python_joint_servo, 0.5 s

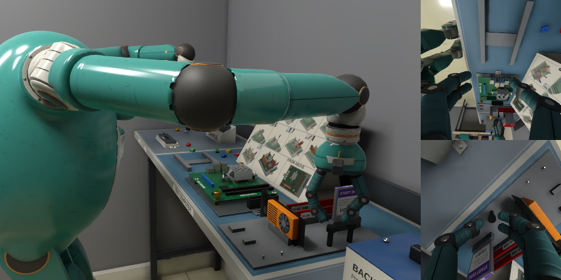R joints 65 77 -53 80 -92 89 57, 501 -451 927, 0 0 -100, -77 64 0, 24, tips 0 -21 145, 12 20 147, -12 20 147. L joints 80 76 -58 117 -72 74 58, 407 166 1013, 0 -38 -92, 100 0 0, 68, tips 0 43 145, 12 -42 147, -12 -42 147. Torso joints 475. Base. Camera 45 -966 1223, 35 91 -23, 94 -35 2
right.servo_j([1.143, 1.337, -0.918, 1.389, -1.598, 1.549, 1.002])
right.gripper.move(0.024)
right.move_thumb(0.000, -0.021, 0.145)
right.move_index(0.012, 0.020, 0.147)
right.move_middle(-0.012, 0.020, 0.147)
left.servo_j([1.394, 1.333, -1.017, 2.040, -1.254, 1.289, 1.006])
left.gripper.move(0.068)
left.move_thumb(0.000, 0.043, 0.145)
left.move_index(0.012, -0.042, 0.147)
left.move_middle(-0.012, -0.042, 0.147)
torso.move(0.475)
base.move(0.000, 0.000, 0.000)

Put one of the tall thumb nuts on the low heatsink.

right.servo_j([1.109, 1.309, -0.931, 1.379, -1.624, 1.495, 1.005])
right.gripper.move(0.025)
right.move_thumb(0.000, -0.022, 0.145)
right.move_middle(-0.012, 0.020, 0.146)
left.servo_j([1.394, 1.332, -1.017, 2.039, -1.255, 1.290, 1.005])
left.move_middle(-0.012, -0.043, 0.147)
